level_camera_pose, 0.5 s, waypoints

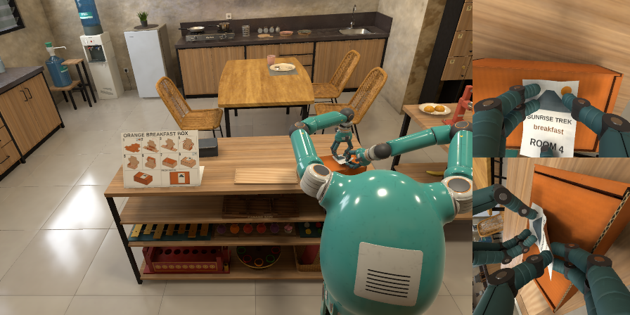R 527 905 1323, -35 65 67, 38 75 -54, 0, tips 0 -6 144, 12 6 145, -12 5 145. L 513 914 1404, 0 100 0, 99 0 16, 27, tips 0 22 145, 12 -22 147, -12 -22 147. Base. Camera 1813, -3 54 84, 100 6 0
R632726581465565567538575446000t500500500i500500500m500500500 L628728601500600500599500516027t500500500i500500500m500500500 B500500500

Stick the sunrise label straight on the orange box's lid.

R632727582467572561539569439000t500525484i500479488m500483491 L630728593501600493599500516028t500501501
